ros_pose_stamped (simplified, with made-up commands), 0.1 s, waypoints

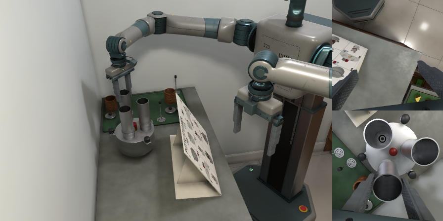R 666 -416 282, 0 0 -100, 97 24 0, 56. L 548 250 398, 0 0 -100, 0 100 0, 128. Base. Camera 1173 715 1050, -45 -68 -58, -82 58 -5
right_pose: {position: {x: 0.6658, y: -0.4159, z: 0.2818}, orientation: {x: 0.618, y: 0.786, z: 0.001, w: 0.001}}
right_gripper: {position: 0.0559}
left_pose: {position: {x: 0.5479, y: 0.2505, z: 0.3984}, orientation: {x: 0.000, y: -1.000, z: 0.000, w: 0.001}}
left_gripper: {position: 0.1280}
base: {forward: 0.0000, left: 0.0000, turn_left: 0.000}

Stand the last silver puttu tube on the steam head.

right_pose: {position: {x: 0.6658, y: -0.4149, z: 0.2764}, orientation: {x: 0.621, y: 0.783, z: -0.002, w: -0.001}}
right_gripper: {position: 0.0459}
left_pose: {position: {x: 0.5475, y: 0.2502, z: 0.3986}, orientation: {x: 0.000, y: -1.000, z: 0.000, w: 0.001}}
base: {forward: 0.0002, left: 0.0003, turn_left: 0.000}
